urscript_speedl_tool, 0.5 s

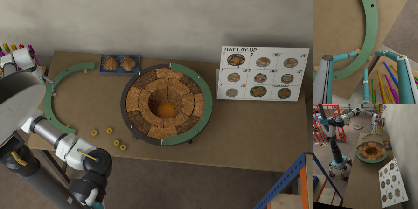R -627 1695 1009, 6 100 -1, -99 6 16, 67, tips 0 -40 200, 34 20 199, -35 20 199. Base. Camera 1748, -2 88 47, 100 2 0

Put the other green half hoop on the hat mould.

speedl(in_tool([0.001, 0.004, 0.050, 0.00, 0.00, 0.00]), a=5)
rq_move(156)
set_thumb([0.000, 0.000, 0.000])
set_index([0.000, 0.000, 0.000])
set_middle([0.000, 0.000, 0.000])
set_base([0.000, 0.000, 0.000])
